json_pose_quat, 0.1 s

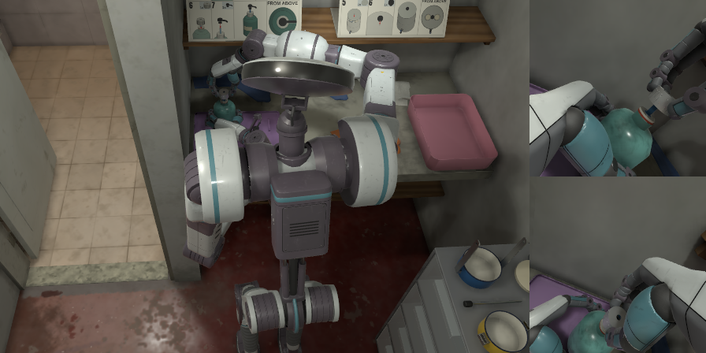R 717 110 184, 0 0 -100, 26 96 0, 30, tips 22 32 153, 34 83 155, 9 83 154. L 711 109 69, 95 -5 -31, -5 -100 0, 86, tips 22 -6 153, 30 -112 155, 6 -112 154. Base. Camera -676 232 1480, 59 -13 -80, -16 -99 4
{"right": {"position": [0.717, 0.110, 0.184], "rotation": [0.001, -0.132, -0.991, 0.001], "gripper": 0.030, "thumb": [0.022, 0.032, 0.153], "index": [0.034, 0.083, 0.155], "middle": [0.009, 0.083, 0.154]}, "left": {"position": [0.711, 0.109, 0.069], "rotation": [0.015, 0.809, -0.019, 0.588], "gripper": 0.086, "thumb": [0.022, -0.006, 0.153], "index": [0.030, -0.112, 0.155], "middle": [0.006, -0.112, 0.154]}, "base": [0.000, 0.000, 0.000]}

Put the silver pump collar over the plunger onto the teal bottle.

{"right": {"position": [0.716, 0.109, 0.184], "gripper": 0.015, "thumb": [0.023, 0.047, 0.149], "index": [0.033, 0.076, 0.153], "middle": [0.009, 0.075, 0.152]}, "left": {"gripper": 0.083, "thumb": [0.022, -0.010, 0.153], "index": [0.030, -0.113, 0.155], "middle": [0.006, -0.114, 0.154]}}
